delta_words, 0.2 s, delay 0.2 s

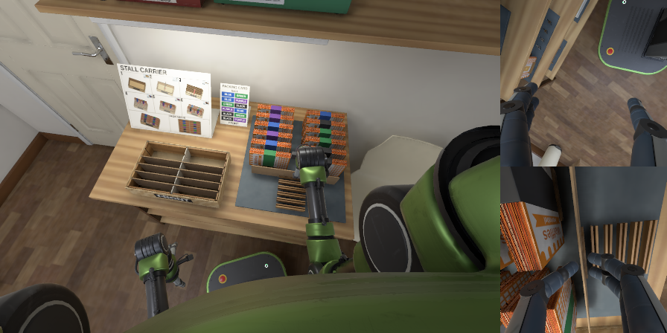R 197 814 408, 0 100 0, -16 0 -99, 14, tips 0 -16 146, 12 15 147, -12 15 146. L -278 918 60, -6 98 16, 35 17 -92, 126, tips 0 75 145, 12 -74 147, -12 -74 147. Base. Head -15 62. Camera 904, 0 88 47, 100 0 0

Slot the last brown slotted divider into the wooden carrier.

R down 12 tipaway 0 open 1t500499500i500500500m500500500 L right 0 B500500500
